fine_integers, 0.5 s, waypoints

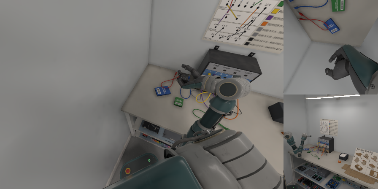R 401 -355 301, 99 8 12, 11 17 -98, 11, tips 15 29 124, 15 65 125, 6 44 74, -10 40 66, -21 40 60. Base. Camera 120 -27 632, 53 -22 -82, -37 -93 0
40149,-35451,30075,-10473,11325,-10778,1073,1460,2863,12420,1519,6476,12540,642,4395,7427,-1036,4022,6647,-2116,3956,5957,0,0,0

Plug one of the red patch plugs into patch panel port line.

40094,-35632,30026,-10464,11323,-10762,1072,1474,2857,12419,1506,6494,12539,636,4399,7422,-1034,4024,6695,-2081,3958,5963,-124,-108,-37
